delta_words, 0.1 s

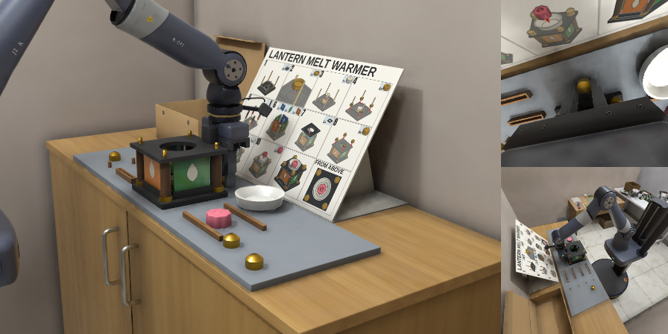R -47 386 1211, 1 100 -1, 55 -1 -84, 25. Base. Camera 414, 0 29 96, 100 -1 0

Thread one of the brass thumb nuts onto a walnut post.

R up 10 away 1 tipaway 0 close 12 B500500500
